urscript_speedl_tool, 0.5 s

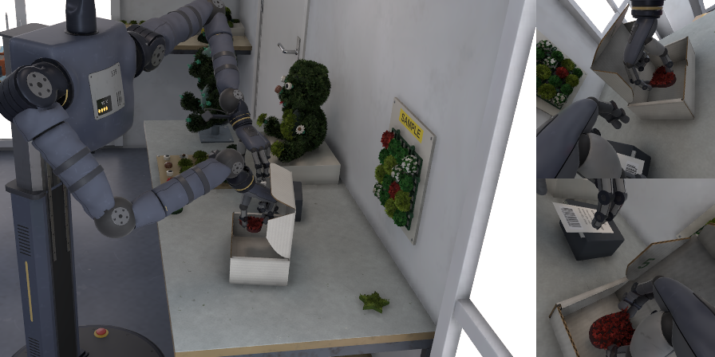R 37 946 1637, -1 100 0, 84 1 55, 45, tips 15 13 125, 24 75 126, 6 72 125, -10 42 56, -22 42 51. L 18 898 1817, 10 99 -14, -61 17 78, 73, tips 15 -3 125, 23 -91 125, 6 -91 125, -10 -40 66, -21 -39 60. Base. Camera 1038, 3 45 89, 100 -7 0

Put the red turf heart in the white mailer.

speedl(in_tool([-0.006, 0.012, 0.129, 0.00, 0.00, 0.00]), a=5) # right
rq_move(174) # right
set_thumb([0.000, 0.000, 0.000]) # right
set_index([0.000, 0.000, 0.000]) # right
set_middle([0.000, 0.000, 0.000]) # right
set_ring([0.000, 0.000, 0.000]) # right
set_little([0.000, 0.000, 0.000]) # right
speedl(in_tool([0.000, 0.000, 0.000, 0.00, 0.00, 0.00]), a=5) # left
rq_move(60) # left
set_thumb([0.000, 0.000, 0.000]) # left
set_index([0.000, 0.000, 0.000]) # left
set_middle([0.000, 0.000, 0.000]) # left
set_ring([0.000, 0.000, 0.000]) # left
set_little([0.000, 0.000, 0.000]) # left
set_base([0.000, 0.000, 0.000])
